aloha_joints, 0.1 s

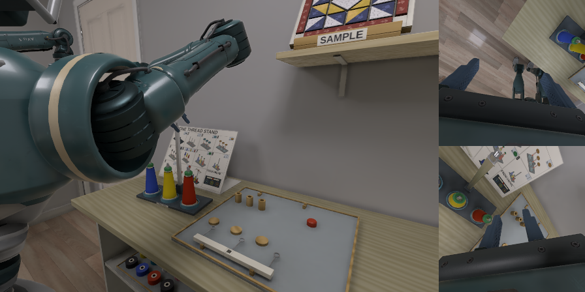R joints 123 26 -110 108 -101 91 37, 505 -141 1126, 54 -34 -77, 47 -64 61, 38. L joints 136 41 -118 72 -60 104 -154, 494 308 1231, 0 0 -100, 0 -100 0, 110. Torso joints 413. Base. Camera -224 -430 1217, 96 20 -22, 20 -98 -1
[2.370, 0.719, -2.068, 1.261, -1.043, 1.816, -2.683, 1.00, 2.148, 0.458, -1.912, 1.887, -1.754, 1.585, 0.639, 0.34, 0.413, 0.000, 0.000, 0.000]

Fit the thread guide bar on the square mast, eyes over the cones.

[2.370, 0.720, -2.068, 1.263, -1.043, 1.815, -2.681, 1.00, 2.160, 0.473, -1.946, 1.921, -1.725, 1.575, 0.492, 0.34, 0.413, 0.000, 0.000, 0.000]
